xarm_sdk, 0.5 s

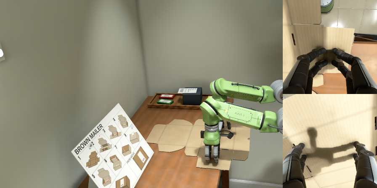R 547 -29 790, 0 1 -100, 28 96 1, 126, tips 18 -75 146, 18 71 148, -18 74 147, -18 -76 146. L 556 198 793, 0 -2 -100, 0 100 -2, 16, tips 19 13 147, 18 -19 148, -18 -13 146, -18 12 147. Base. Camera 373 1416 1638, 34 -86 -38, -94 -32 -12
right.set_servo_cartesian([546.5, -29.5, 790.2, 179.3, -0.1, 164.0])
right.set_gripper_position(850)
right.move_thumb(18.1, -75.0, 146.2)
right.move_index(18.4, 71.1, 148.1)
right.move_middle(-18.4, 74.2, 146.6)
right.move_ring(-18.4, -75.9, 145.7)
left.set_servo_cartesian([555.5, 197.9, 793.3, -179.0, 0.0, -179.9])
left.set_gripper_position(106)
left.move_thumb(18.7, 13.2, 147.0)
left.move_index(18.4, -18.5, 147.9)
left.move_middle(-18.4, -12.7, 146.3)
left.move_ring(-18.4, 12.5, 146.7)
base.move(0.0, 0.0, 0.0)

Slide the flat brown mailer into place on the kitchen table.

right.set_servo_cartesian([547.0, -28.7, 799.1, 179.8, -0.2, 163.9])
right.move_thumb(18.8, -71.0, 148.0)
right.move_index(18.4, 75.8, 145.7)
right.move_middle(-18.4, 73.6, 146.7)
right.move_ring(-18.4, -70.2, 147.6)
left.set_servo_cartesian([523.4, 202.2, 824.4, -160.8, 1.7, -176.5])
left.set_gripper_position(72)
left.move_thumb(18.4, 13.8, 146.7)
left.move_index(18.4, -12.7, 147.6)
left.move_middle(-18.4, -13.1, 146.3)
left.move_ring(-18.4, 13.3, 147.2)
base.move(0.1, 0.4, 0.1)
